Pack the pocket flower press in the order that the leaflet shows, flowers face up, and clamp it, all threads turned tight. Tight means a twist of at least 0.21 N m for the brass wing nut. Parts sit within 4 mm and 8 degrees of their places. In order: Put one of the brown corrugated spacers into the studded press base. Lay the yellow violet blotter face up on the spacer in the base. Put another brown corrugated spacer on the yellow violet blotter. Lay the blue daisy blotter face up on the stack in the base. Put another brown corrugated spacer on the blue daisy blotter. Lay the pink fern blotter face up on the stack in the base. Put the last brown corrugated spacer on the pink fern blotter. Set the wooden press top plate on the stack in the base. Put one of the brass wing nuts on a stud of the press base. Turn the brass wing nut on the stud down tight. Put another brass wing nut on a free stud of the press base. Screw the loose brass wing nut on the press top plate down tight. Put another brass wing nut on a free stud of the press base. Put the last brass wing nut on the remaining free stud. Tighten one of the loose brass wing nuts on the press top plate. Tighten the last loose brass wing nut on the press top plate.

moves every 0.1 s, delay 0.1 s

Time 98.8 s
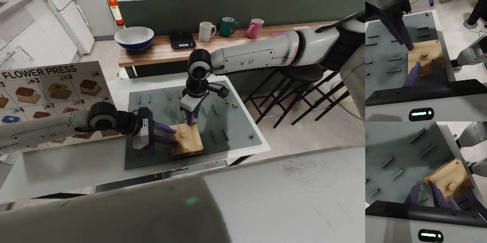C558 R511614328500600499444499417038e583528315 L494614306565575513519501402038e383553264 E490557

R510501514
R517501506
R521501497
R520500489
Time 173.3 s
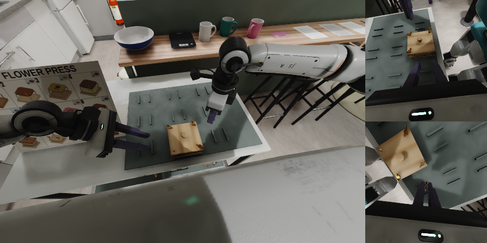C558 R528605319500600500541500591012e603536306 L469603296563576512519500402038e368542241 E490557

R461500466500494500500
R460500466500494500500
R461500466499494501500
R462500466499494501500
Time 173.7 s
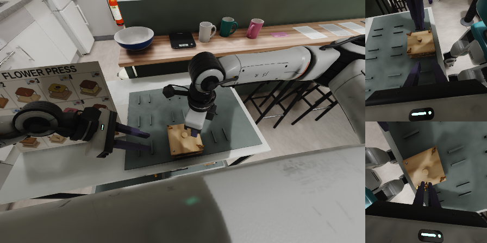C558 R510605304500600500532500595012e587537314 L469603296563576512519500402038e369542241 E490557

R464500468500494501500
R472504475500495500500
R482508483
R491509492500499501500
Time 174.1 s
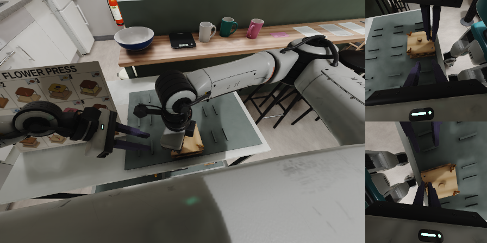C558 R497606292501600500525500597012e568539318 L469603296563576512519500402038e369542241 E490557

R497508499
R500505500
hold
hold
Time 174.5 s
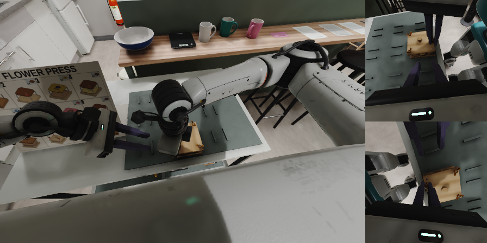C558 R495609291500600500524500597012e565541318 L469603296563576512519500402038e368542241 E490557

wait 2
R497502501
R493504502
R491505503
R492505503
